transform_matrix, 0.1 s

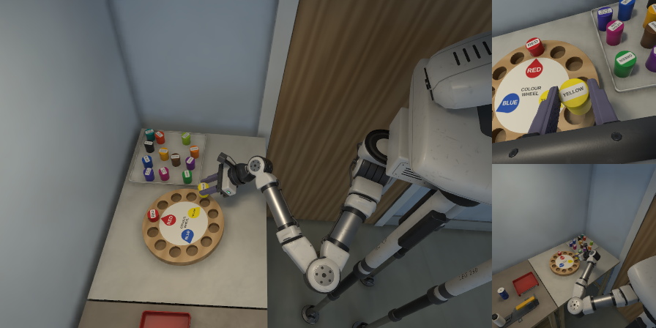R 742 155 114, 76 26 -59, 31 -95 -2, 35. Base. Camera 483 683 1029, 14 -59 -80, -94 -33 8
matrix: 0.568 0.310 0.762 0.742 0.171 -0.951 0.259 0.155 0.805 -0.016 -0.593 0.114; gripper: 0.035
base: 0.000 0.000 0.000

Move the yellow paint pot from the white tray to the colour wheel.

matrix: 0.566 0.317 0.761 0.735 0.175 -0.948 0.265 0.167 0.805 -0.017 -0.593 0.093; gripper: 0.025
